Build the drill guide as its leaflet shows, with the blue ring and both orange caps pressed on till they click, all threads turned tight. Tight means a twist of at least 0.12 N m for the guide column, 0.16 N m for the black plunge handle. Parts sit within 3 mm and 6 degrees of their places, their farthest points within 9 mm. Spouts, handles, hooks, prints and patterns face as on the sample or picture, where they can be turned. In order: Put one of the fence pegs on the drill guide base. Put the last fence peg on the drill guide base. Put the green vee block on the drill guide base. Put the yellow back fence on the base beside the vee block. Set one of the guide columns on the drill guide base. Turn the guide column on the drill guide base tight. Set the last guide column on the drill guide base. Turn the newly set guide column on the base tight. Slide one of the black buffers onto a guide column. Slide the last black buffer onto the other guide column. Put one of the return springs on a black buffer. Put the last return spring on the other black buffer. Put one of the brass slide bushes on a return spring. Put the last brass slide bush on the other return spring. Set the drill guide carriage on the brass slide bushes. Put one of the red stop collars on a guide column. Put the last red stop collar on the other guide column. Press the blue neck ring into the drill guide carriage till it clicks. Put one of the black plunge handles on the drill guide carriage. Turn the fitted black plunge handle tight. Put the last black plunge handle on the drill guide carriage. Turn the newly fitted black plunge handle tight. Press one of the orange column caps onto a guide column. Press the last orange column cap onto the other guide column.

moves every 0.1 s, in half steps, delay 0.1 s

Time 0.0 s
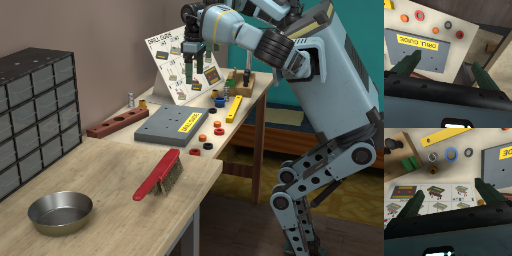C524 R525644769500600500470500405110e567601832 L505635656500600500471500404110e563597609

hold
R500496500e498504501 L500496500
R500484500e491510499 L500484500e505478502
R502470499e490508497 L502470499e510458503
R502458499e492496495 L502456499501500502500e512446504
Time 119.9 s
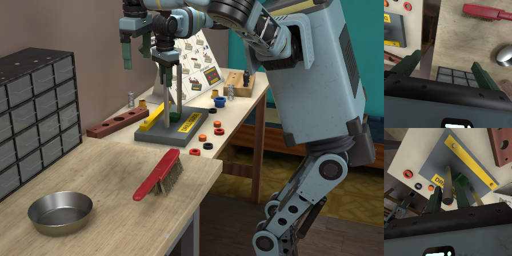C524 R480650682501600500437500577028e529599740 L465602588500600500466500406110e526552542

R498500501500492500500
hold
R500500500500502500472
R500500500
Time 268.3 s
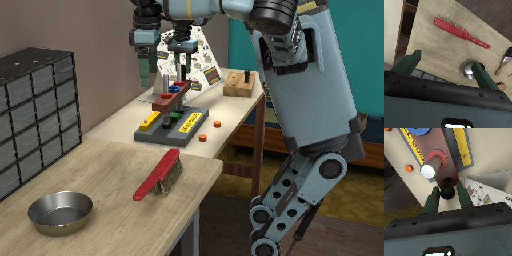C524 R495652730502600500410502544037e543590788 L477601551500600500491500400110e547552523

R500500500498486502500
R500500502498472502500
R500500502500452502500
R500500500500434500500
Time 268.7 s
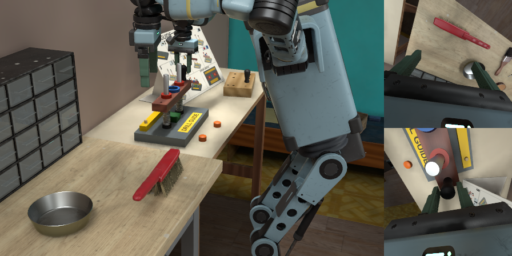C524 R495652731501600500405501531037e544590789 L477601551500600500491500400110e547552523

R500500498500416500500e500496500
R500498500500402500500
R500498500500396500500
R500500500500396500500e500500500
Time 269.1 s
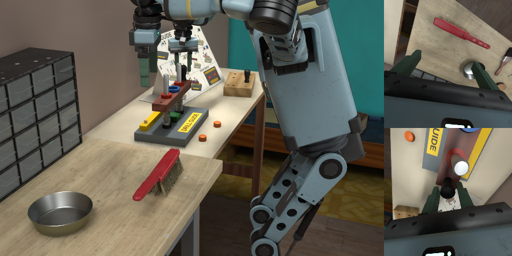C524 R495652731501600500409501458037e544590789 L477601551500600500491500400110e547552523

R500500500500396500500
R500500500500396500500
R500500500500396500500e498500498
R500498500500394500500
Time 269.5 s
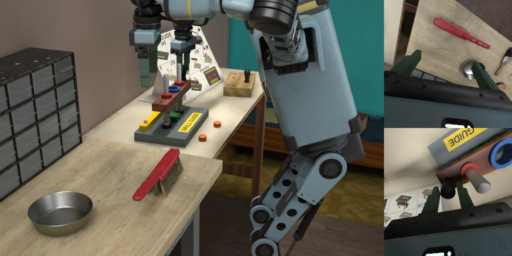C524 R495652731501600500464500407037e544590789 L477602551500600500491500400110e547552523

R500498500500394500500
R500500500500396500500e500498500
R500500500500396500500
R500498500500396500500
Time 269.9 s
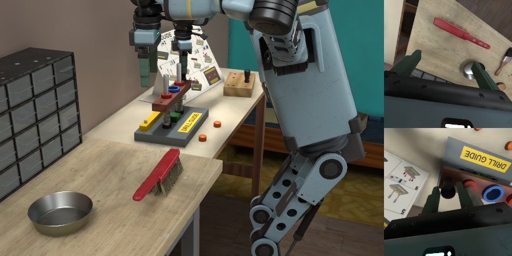C524 R495652731500600500531500405037e544590789 L477601551500600500491500400110e547552523

R500500500500396500500
R500500500500396500500e500496500
R500500500500396500500
R500500500500396500500
